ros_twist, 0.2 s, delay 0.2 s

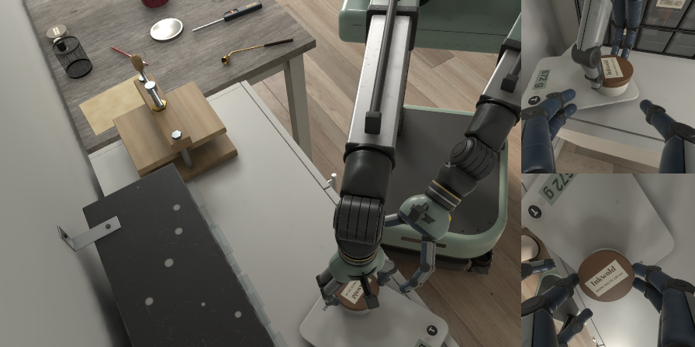R 738 -149 65, 0 0 -100, 51 -86 1, 74, tips 0 -49 145, 12 41 147, -12 42 147. L 675 -104 52, 69 -47 -55, -56 -83 0, 90, tips 0 54 146, 12 -53 147, -12 -53 147. Camera 1073 -104 902, -52 -28 -81, -28 95 -14

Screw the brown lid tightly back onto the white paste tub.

right_twist: {linear: {x: -0.004, y: -0.003, z: -0.001}, angular: {x: 0.00, y: 0.00, z: -1.62}}
right_gripper: {position: 0.058}
right_thumb: {thumb_x: 0.000, thumb_y: 0.000, thumb_z: 0.000}
right_index: {index_x: 0.000, index_y: 0.000, index_z: 0.000}
right_middle: {middle_x: 0.000, middle_y: 0.000, middle_z: 0.000}
left_twist: {linear: {x: 0.000, y: 0.000, z: 0.000}, angular: {x: 0.00, y: 0.00, z: 0.00}}
left_gripper: {position: 0.090}
left_thumb: {thumb_x: 0.000, thumb_y: 0.000, thumb_z: 0.000}
left_index: {index_x: 0.000, index_y: 0.000, index_z: 0.000}
left_middle: {middle_x: 0.000, middle_y: 0.000, middle_z: 0.000}
